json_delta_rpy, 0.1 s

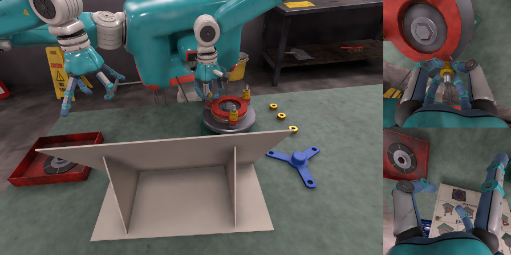R 326 -340 224, 0 0 -100, 75 66 0, 53, tips 0 -33 113, 92 0 112, 0 33 114, -96 0 108. L 291 -16 111, 0 0 -100, 84 -55 0, 18, tips 0 16 123, 16 0 123, 0 -16 123, -16 0 123. Base. Camera 854 -246 490, -74 21 -64, 34 94 -9

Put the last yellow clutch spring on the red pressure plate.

{"left": {"position": {"x": -0.4, "y": 0.8, "z": 0.8}, "grip": 0.14, "thumb": {"thumb_x": 0.0, "thumb_y": 3.1, "thumb_z": 1.0}, "index": {"index_x": 5.0, "index_y": 0.0, "index_z": 1.0}, "middle": {"middle_x": 0.0, "middle_y": -4.0, "middle_z": 1.0}, "ring": {"ring_x": -5.0, "ring_y": 0.0, "ring_z": 1.1}}}
